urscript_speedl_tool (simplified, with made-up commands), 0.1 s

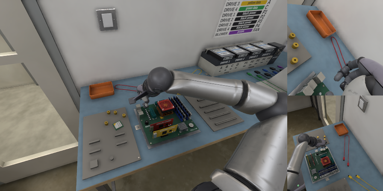R -5 382 378, 0 100 0, -38 0 93, 13, tips 14 21 90, 14 57 91, 5 37 62, -8 34 55. Base. Head -30 42. Camera 476, 0 67 74, 100 0 0

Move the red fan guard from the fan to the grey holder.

speedl(in_tool([-0.196, -0.023, 0.003, 0.00, 0.00, 0.11]), a=5)
rq_move(212)
set_thumb([0.000, 0.000, 0.000])
set_index([0.000, 0.000, 0.000])
set_middle([0.000, 0.000, 0.000])
set_ring([0.000, 0.000, 0.000])
set_base([0.000, 0.000, 0.00])
set_head([0.00, 0.00])
